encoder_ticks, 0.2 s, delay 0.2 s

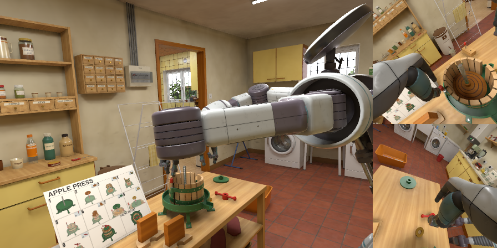R joints 116 4 -114 74 -81 106 -8, 714 39 213, -1 0 -100, -26 -97 0, 31, tips 21 24 153, 21 97 155, 8 54 93. L joints 106 76 -96 120 54 -57 56, 658 366 253, 2 -1 -100, -100 -1 -2, 11, tips 22 -36 153, 23 -80 155, 9 -54 93. Torso joints 501. Camera -217 1003 628, 75 -65 -14, -66 -75 -5
3370,2092,747,2893,1121,3251,1952,31,21,24,153,21,97,155,8,54,93,3256,2914,960,3413,2660,1398,2691,11,22,-36,153,23,-80,155,9,-54,93,501

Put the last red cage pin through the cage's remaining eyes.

3364,2064,713,2852,933,3136,1631,20,21,30,153,22,87,155,8,54,93,3254,2913,958,3412,2659,1400,2691,11,22,-36,153,23,-80,155,9,-54,92,502
